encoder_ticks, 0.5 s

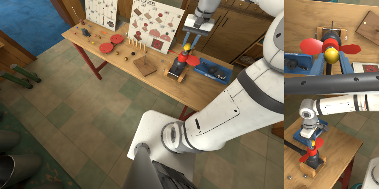R joints -14 6 101 0 74 -163, 488 109 262, -1 0 -100, 5 100 0, 32. Torso joints 393. Camera -19 172 602, 40 16 -90, 36 -93 0
1886,2116,3197,2049,2887,194,32,393

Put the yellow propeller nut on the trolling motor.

1893,2132,3205,2047,2862,139,0,393
